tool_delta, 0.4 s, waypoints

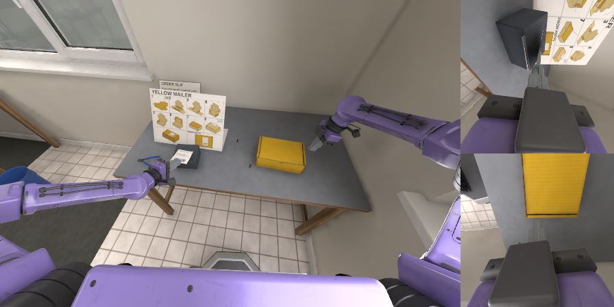R 372 524 447, -21 98 1, 6 0 100, 0. L -242 570 401, 38 44 82, 20 -90 39, 0. Base. Camera 695, 0 78 62, 100 0 0

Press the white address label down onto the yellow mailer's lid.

R525547505498492501501 L437526529496498501499 B500500500
